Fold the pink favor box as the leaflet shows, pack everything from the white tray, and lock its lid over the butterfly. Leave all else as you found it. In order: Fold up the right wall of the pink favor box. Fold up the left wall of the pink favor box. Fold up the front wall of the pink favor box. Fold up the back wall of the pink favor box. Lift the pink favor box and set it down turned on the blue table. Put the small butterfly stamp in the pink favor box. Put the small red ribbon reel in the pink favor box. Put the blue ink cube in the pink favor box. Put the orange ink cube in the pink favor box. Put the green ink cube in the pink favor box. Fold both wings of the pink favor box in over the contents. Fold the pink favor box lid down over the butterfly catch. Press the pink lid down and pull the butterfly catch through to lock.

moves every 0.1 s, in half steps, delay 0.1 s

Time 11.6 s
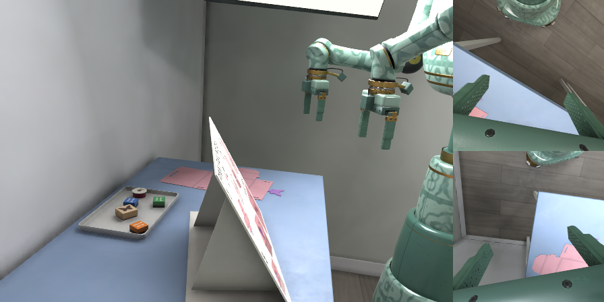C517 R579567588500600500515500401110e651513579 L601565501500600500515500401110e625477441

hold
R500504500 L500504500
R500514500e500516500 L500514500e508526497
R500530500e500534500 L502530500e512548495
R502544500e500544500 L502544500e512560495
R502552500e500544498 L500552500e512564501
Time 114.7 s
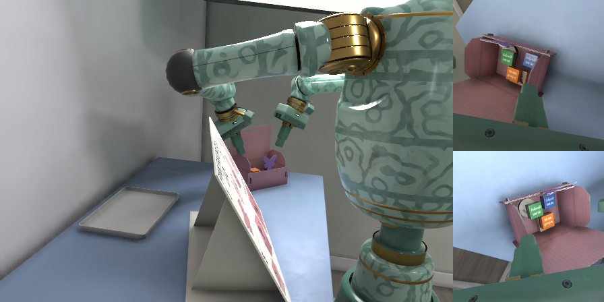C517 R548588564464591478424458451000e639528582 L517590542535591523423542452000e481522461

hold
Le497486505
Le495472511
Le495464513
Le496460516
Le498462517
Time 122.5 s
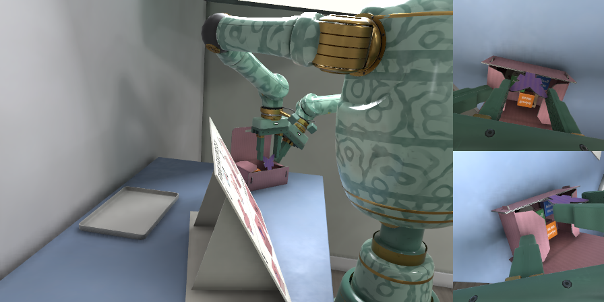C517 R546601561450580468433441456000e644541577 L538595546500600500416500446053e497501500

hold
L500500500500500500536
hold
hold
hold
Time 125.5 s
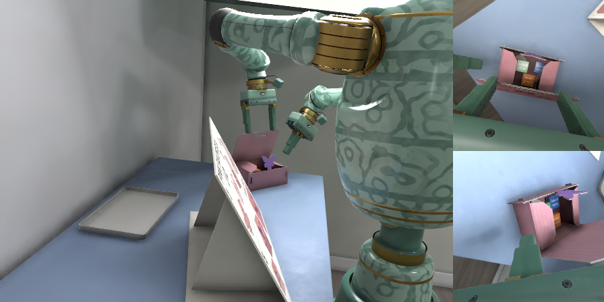C517 R555595567451581468432441456000e653537581 L532575556513597479416500446088e500498504

L524534461
L522536466
L520536470
L514532476
L512528481
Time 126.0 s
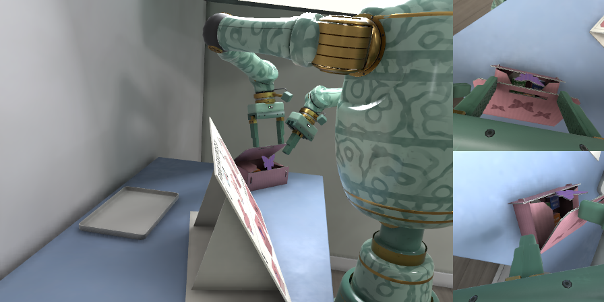C517 R555595567451581468432441456000e653537581 L539585546514597478416500446089e498501501

L505516489
hold
L501500498
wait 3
L501506498
L503514495
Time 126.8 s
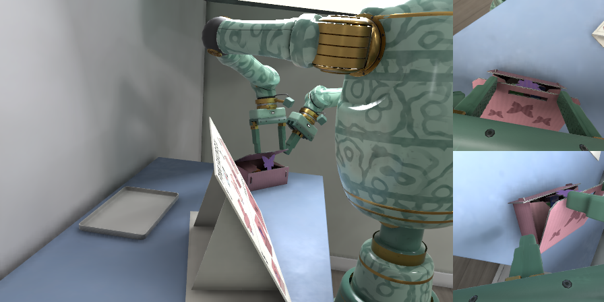C517 R555595567451581468432441456000e653537581 L540588544514597478416500446089e497503501

L504518493
L504518493
L504518493
L504522493
L505524491
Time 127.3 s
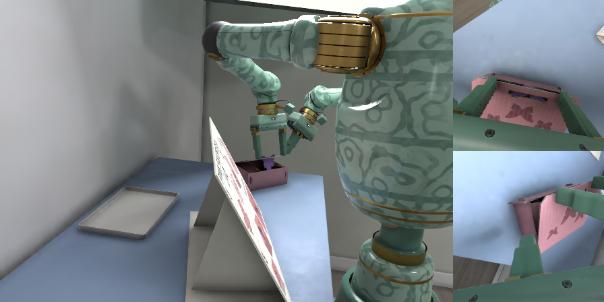C517 R555595567451581468432441456000e653537581 L541593542514597478416500446089e497506501

L504524493
L503524495
L502524496
L502522496
L501520498
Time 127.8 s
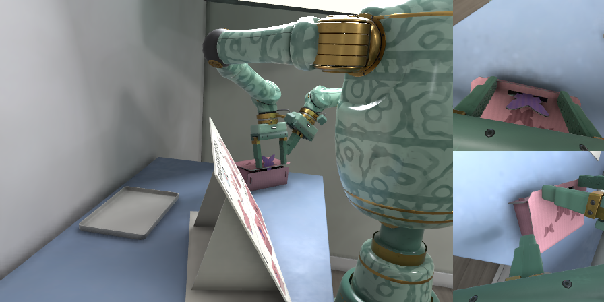C517 R555595567451581468432441456000e653537581 L541599541514596478416500446088e498510501

L501516498
L501512498
L501508498
L501510498
hold
hold
